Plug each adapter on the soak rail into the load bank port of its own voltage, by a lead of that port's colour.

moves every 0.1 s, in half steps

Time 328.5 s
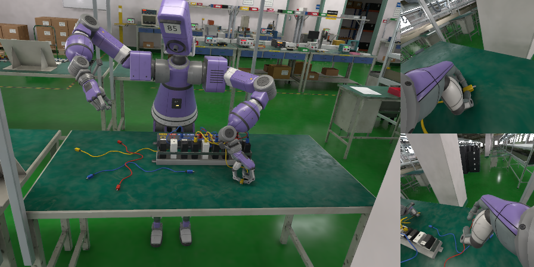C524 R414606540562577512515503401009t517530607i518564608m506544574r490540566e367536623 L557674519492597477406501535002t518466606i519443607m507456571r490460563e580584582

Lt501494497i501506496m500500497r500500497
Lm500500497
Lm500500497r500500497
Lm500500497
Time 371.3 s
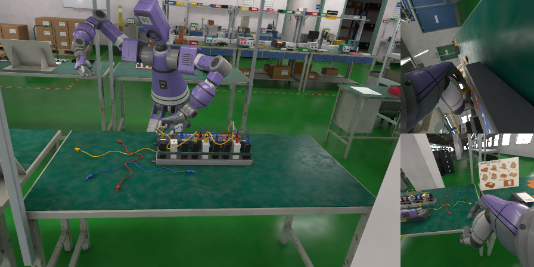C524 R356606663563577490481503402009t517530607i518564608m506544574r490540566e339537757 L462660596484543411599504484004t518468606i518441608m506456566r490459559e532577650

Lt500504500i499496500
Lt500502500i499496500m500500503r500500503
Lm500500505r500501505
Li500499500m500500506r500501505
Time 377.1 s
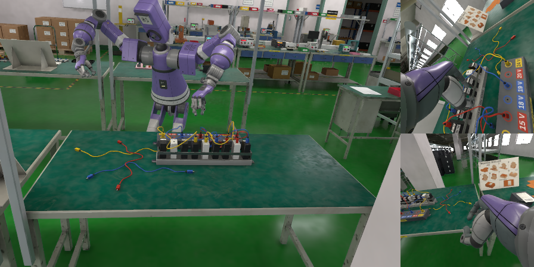C524 R356606663563577490481503402009t517530607i518564608m506544574r490540566e339536757 L508624593508597479567511574012t515473623i516435624m506456573r490460565e543538678

L532512501517476493500t500498501m500500501
L528516503513480494500t500494499i500506499m500500499r500500499
L518516502509486496500t500501500i500498500m500499500r500499500
L511518502506492498500r500500501
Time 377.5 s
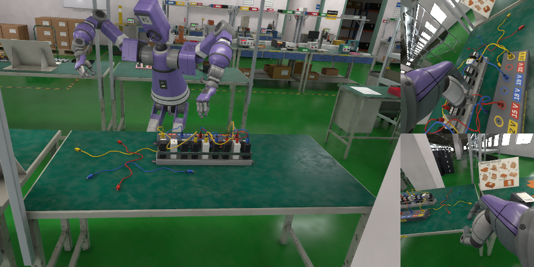C524 R356606663563577490481503402009t517530607i518564608m506544574r490540566e339536757 L513627594513598489556501583010t515471623i516436625m506456573r490460565e535534675

L504516502503496498500i499495501m500500501r500500501
hold
hold
L500500500
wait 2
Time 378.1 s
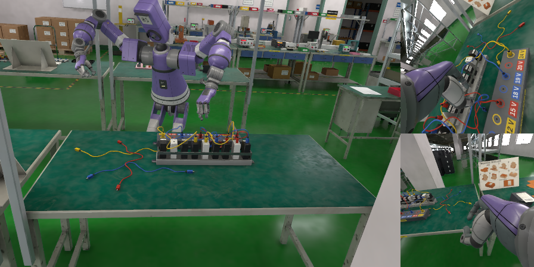C524 R356606663563577490481503402009t517530607i518564608m506544574r490540566e339536757 L513629594514598490555500583015t515474624i515432625m506456574r490460566e534534673

hold
hold
L497512502
L493526504
L490542507
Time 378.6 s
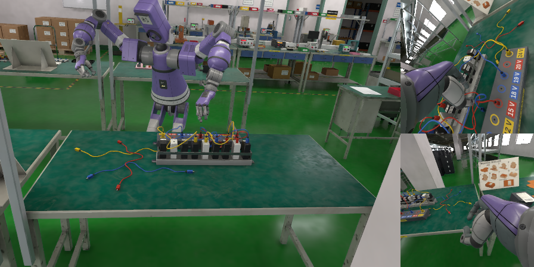C524 R356606663563577490481503402009t517530607i518564608m506544574r490540566e339536757 L512633595514598490555500583015t515474624i515432625m506456574r490460566e533535672

L490550507
L493546504
L497536502
L498522501
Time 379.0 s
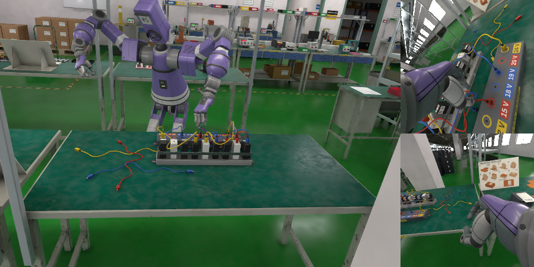C524 R356606663563577490481503402009t517530607i518564608m506544574r490540566e339536757 L511642596514598490555500583015t515474624i515432625m506456574r490460566e534539668

L500510500
L500504500
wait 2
Lt500496500i500505500
hold
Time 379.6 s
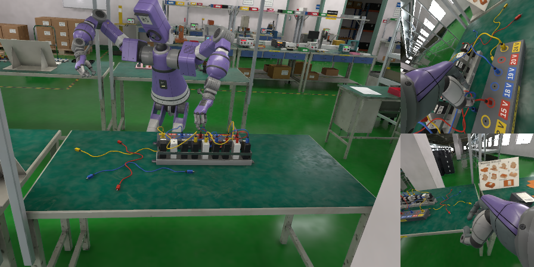C524 R356606663563577490481503402009t517530607i518564608m506544574r490540566e339536757 L511643596514598490555500583014t515474624i515433625m506456574r490460566e534540667

Lt500496500i501505500
Lt500496500i501505500
Li501505500
Lt500497500i500505500
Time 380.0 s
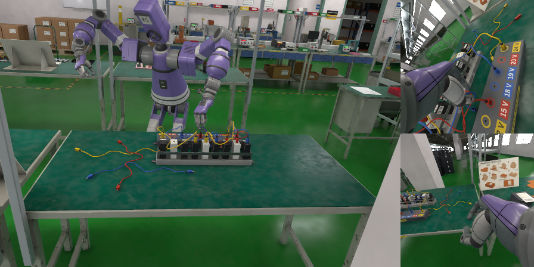C524 R356606663563577490481503402009t517530607i518564608m506544574r490540566e339536757 L511643596514598490555500583005t515468624i516440626m506456574r490460566e534540667

Lt500497500i500505500
Lt500497500i500505500
Lt500496500i501505500
Lt500496500i501505499
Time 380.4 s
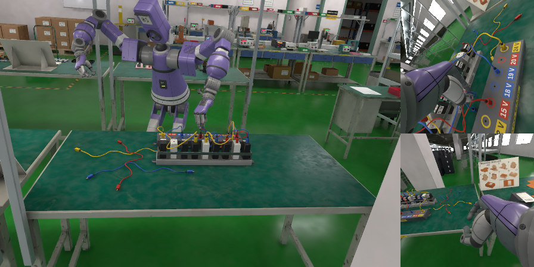C524 R356606663563577490481503402009t517530607i518564608m506544574r490540566e339536757 L511643596514598490555500583000t515465624i516446626m506456574r490460566e534540667

Lt500496500i501505499
Lt499496500i500505499
Lt499495500
Lt500494500i501506499
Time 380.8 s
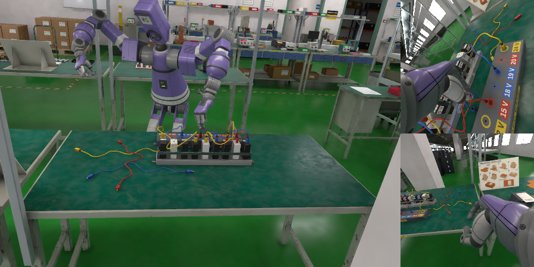C524 R356606663563577490481503402009t517530607i518564608m506544574r490540566e339536757 L511643596514598490555500583000t515463625i516447626m506456574r490460566e534540667

Lt500493499
Lt500494498
Lt500489496i502513496m500500498r500500498
Lt501483493i503519492m500500497r500500497
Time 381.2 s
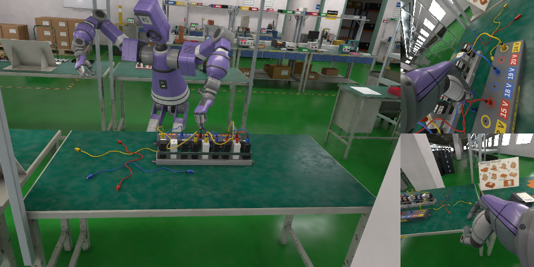C524 R356606663563577490481503402009t517530607i518564608m506544574r490540566e339536757 L511643596514598490555500583000t516461625i517447626m506456574r490460566e534540667

Lt501480492i503521491m500500497r500500497
Li503519492m500500497r500500497
Lt501482493m500500497r500500497
Lm500500497r500500497
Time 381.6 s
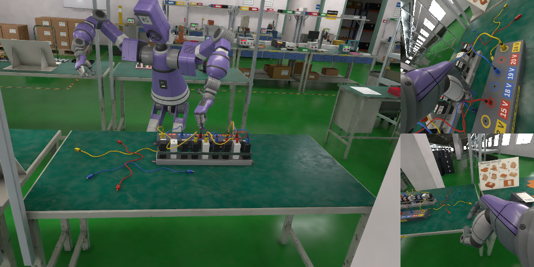C524 R356606663563577490481503402009t517530607i518564608m506544574r490540566e339536757 L511643596514598490555500583000t512460624i516448626m506456569r490460562e534540667

Lm500500497r500500497
Lm500500497r500499497
Lm500500497
Lm500500497r500499498
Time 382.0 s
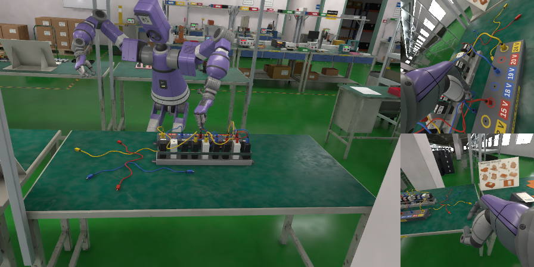C524 R356606663563577490481503402009t517530607i518564608m506544574r490540566e339536757 L511643596514598490555500583000t512460624i516448626m506456566r490459558e534540667

Lr500499498
Lm500499498
Lr500499499
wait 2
L502492503500502500500
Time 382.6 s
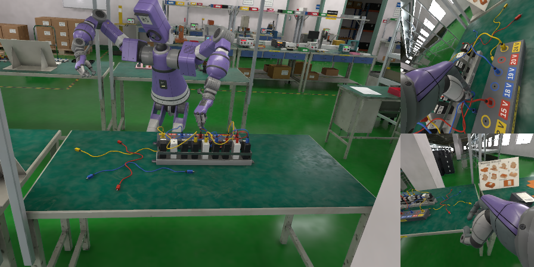C524 R356606663563577490481503402009t517530607i518564608m506544574r490540566e339536757 L511643596514598490555500583000t512460624i516448626m506455563r490457556e534540667

L503484508
L503482508500502500500
L504480507
L509472506500506500500
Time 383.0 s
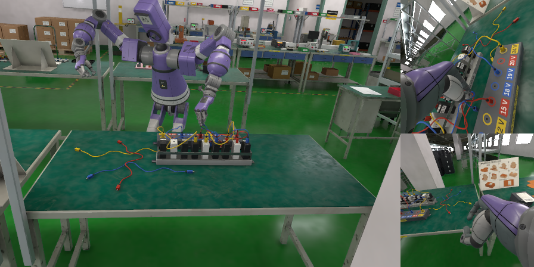C524 R356606663563577490481503402009t517530607i518564608m506544574r490540566e339536757 L512639597514598490557500582000t512460624i516448626m506455563r490457556e535538670

L510464508500510500500
L512462507500508500500
L512458507e515488531
L518440505500506500500e522486541
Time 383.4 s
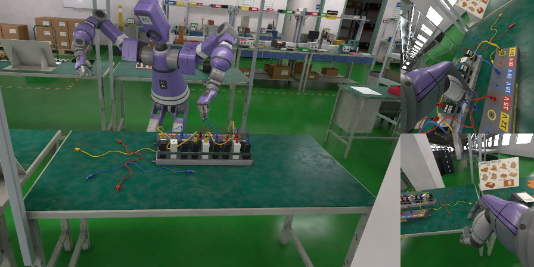C524 R356606663563577490481503402009t517530607i518564608m506544574r490540566e339536757 L514630599514598489561501579000t512460624i516448626m506455563r490457556e539535677

L525424505500510500500e525488548
L526426502502510499500e520490542
L520444501502506499500e513494527
L513460498500504500500e508494519
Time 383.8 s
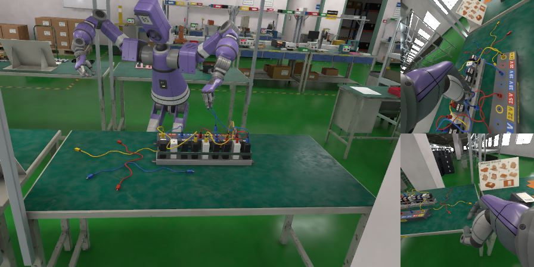C524 R356606663563577490481503402009t517530607i518564608m506544574r490540566e339536757 L519615600513598488566500575000t512460624i516448626m506455563r490457556e543533686

L509478499
L504488499
hold
hold
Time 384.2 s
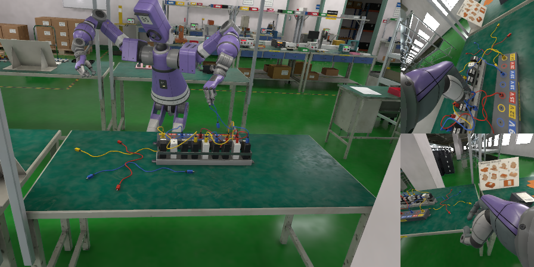C524 R356606663563577490481503402009t517530607i518564608m506544574r490540566e339536757 L520612599513598488566500575000t512460624i516448626m506455563r490457556e544533687

hold
hold
L512490500
L526478500499500498500
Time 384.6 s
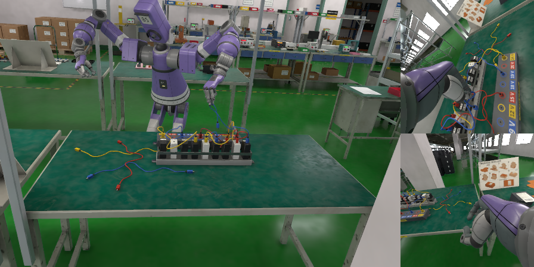C524 R356606663563577490481503402009t517530607i518564608m506544574r490540566e339536757 L521611599513598488566500575000t512460624i516448626m506455563r490457556e544533687

L540464500498502497500
L552456499497504495500
L564452499495504496500
L577454500495504496500
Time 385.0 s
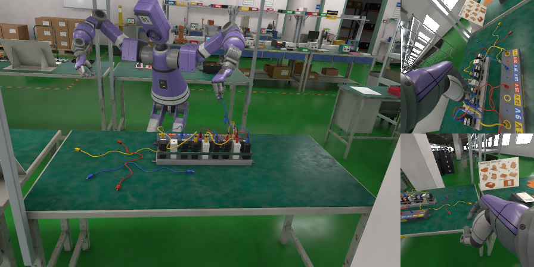C524 R356606663563577490481503402009t517530607i518564608m506544574r490540566e339536757 L533602599515598485568500573000t512460624i516448626m506455563r490457556e548534692

L583466503496502493500
L588478502496502493500
L590490503496502493500
L593504503496502493500
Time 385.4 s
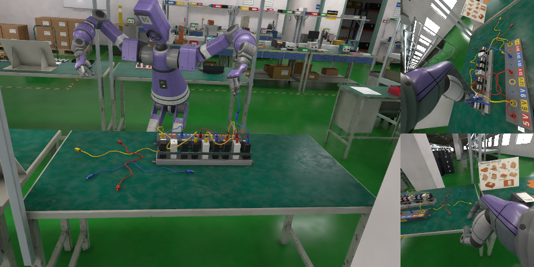C524 R356606663563577490481503402009t517530607i518564608m506544574r490540566e339536757 L552597600519596481570500572000t512460624i517448626m506455563r490457556e553539696

L591516504494502494500
L587528505494502494500
L582540504496500493500
L576548503496502493500
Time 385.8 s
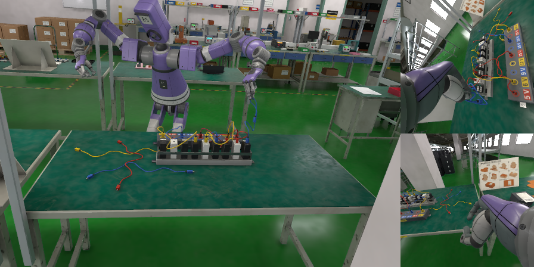C524 R356606663563577490481503402009t517530607i518564608m506544574r490540566e339536757 L571602600522595477571501571000t512460624i517448626m506455563r490457556e559549696

L572560503
L564568503498504497500
L554576503498504497500
L545582504498504497500
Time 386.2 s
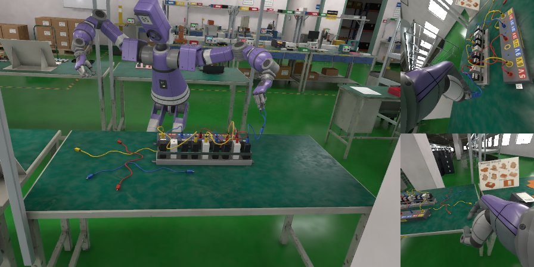C524 R356606663563577490481503402009t517530607i518564608m506544574r490540566e339536757 L586617601524594474573500569000t512460624i517448626m506455563r490457556e564562694

L534582504498504497500
L526584507498504497500
L516580506
L509572506
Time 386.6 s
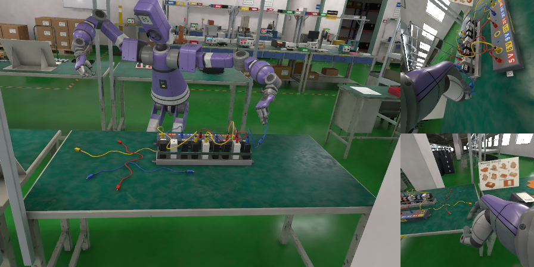C524 R356606663563577490481503402009t517530607i518564608m506544574r490540566e339536757 L592635602525593472575500567000t512460624i516448626m506455563r490457556e566575692

L503564508
L498556508
L495548511
L493544512
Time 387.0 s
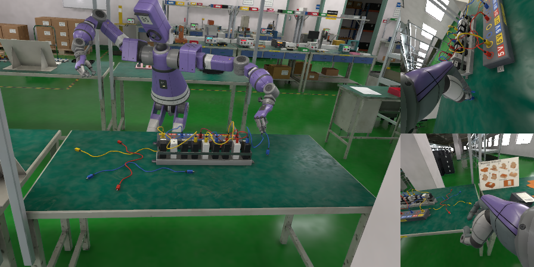C524 R356606663563577490481503402009t517530607i518564608m506544574r490540566e339536757 L592648604525593472575500567000t512460624i516448626m506455563r490457556e567581693

L490538514
L489536517500502500500
L489534519
L487534523
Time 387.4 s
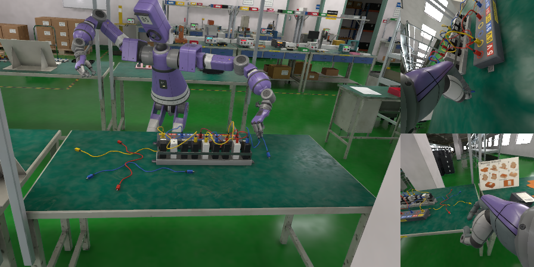C524 R356606663563577490481503402009t517530607i518564608m506544574r490540566e339536757 L590656608525593472575500566000t512460624i516448626m506455563r490457556e567580693

L485530524
L485528524
L486526526
L488524525
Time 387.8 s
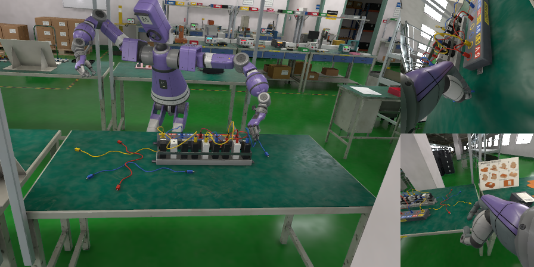C524 R356606663563577490481503402009t517530607i518564608m506544574r490540566e339536757 L586663613525593472575500566000t512460624i516448626m506455563r490457556e567577695

L489520519
L488516515
L493510512
L496504508
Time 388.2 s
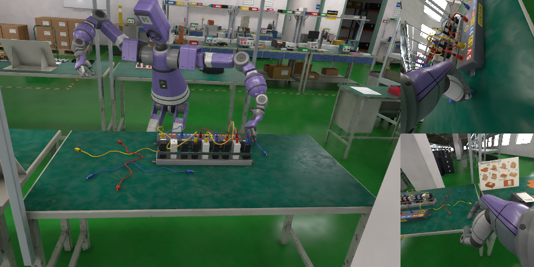C524 R356606663563577490481503402009t517530607i518564608m506544574r490540566e339536757 L584666617525593472575500566000t512459624i517448626m506455563r490457556e567576696

L499502503
hold
hold
hold
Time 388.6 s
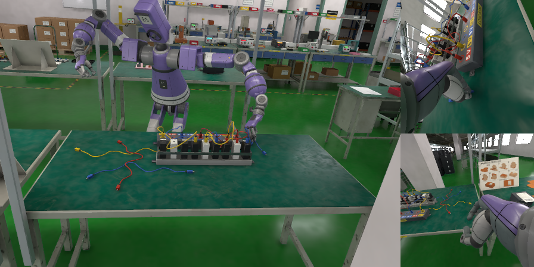C524 R356606663563577490481503402009t517530607i518564608m506544574r490540566e339536757 L584667617525593472575500566000t512459624i517448626m506455563r490457556e567575696

hold
Lt504488496i502513495m500500502r500500502
Lt503501499i500499499m500501507r500501505
Lt503511500i499488500m500500508r500500507
Lt503512500i498484500m500500506r500502507
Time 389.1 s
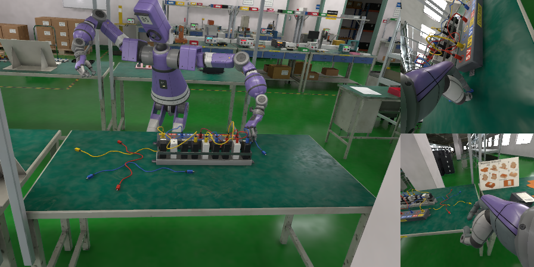C524 R356606663563577490481503402009t517530607i518564608m506544574r490540566e339536757 L584667617525593472575500566001t514465624i516442625m506456570r490458562e567576696

Lt502512500i498486499r500501505
Lt500505500i499495500m500500502r500502503
Lt500501500m500500502
hold
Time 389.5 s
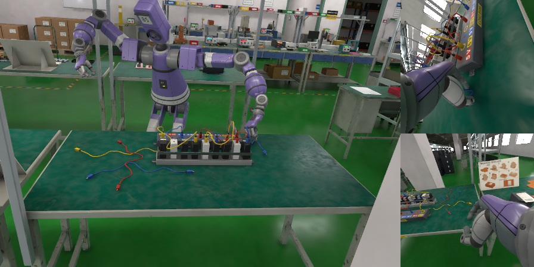C524 R356606663563577490481503402009t517530607i518564608m506544574r490540566e339536757 L584667617525593472575500566013t515473624i515433625m507456573r490460566e567576696

Li500502500m500500502
L500498500
L502484499497500499500i500501500m500501501
L506466494495502496500
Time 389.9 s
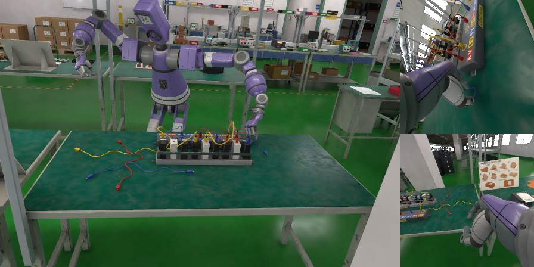C524 R356606663563577490481503402009t517530607i518564608m506544574r490540566e339536757 L585664617525592471575500566012t515472624i515435625m507456574r490460566e567574696

L516448487490508492500
L525438479488510489500
L530442476489510490500
L528452474491508494500
